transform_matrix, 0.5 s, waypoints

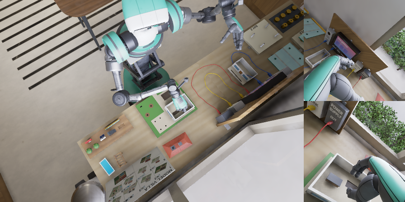R 530 -30 99, 3 1 -100, 100 3 3, 34, tips 14 22 124, 24 71 125, 6 71 125, -10 41 66, -22 39 60. L 446 314 426, 55 -72 -43, -67 -68 29, 96, tips 15 12 123, 21 -106 124, 4 -106 125, -13 -107 122, -28 -104 102. Base. Camera 640 -355 1261, -21 15 -97, 57 82 1
right matrix: -0.026 0.999 0.026 0.530 1.000 0.026 0.013 -0.030 0.013 0.026 -1.000 0.099; gripper: 0.034; thumb: 0.014 0.022 0.124; index: 0.024 0.071 0.125; middle: 0.006 0.071 0.125; ring: -0.010 0.041 0.066; little: -0.022 0.039 0.060
left matrix: 0.505 -0.668 0.546 0.446 -0.126 -0.683 -0.719 0.314 0.854 0.294 -0.429 0.426; gripper: 0.096; thumb: 0.015 0.012 0.123; index: 0.021 -0.106 0.124; middle: 0.004 -0.106 0.125; ring: -0.013 -0.107 0.122; little: -0.028 -0.104 0.102
base: 0.000 0.000 0.000

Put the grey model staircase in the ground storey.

right matrix: -0.028 0.999 0.038 0.506 1.000 0.028 0.008 -0.214 0.007 0.039 -0.999 0.116; thumb: 0.015 0.022 0.124; ring: -0.010 0.041 0.065; little: -0.021 0.039 0.059
left matrix: 0.505 -0.668 0.546 0.445 -0.127 -0.683 -0.719 0.313 0.854 0.294 -0.430 0.426
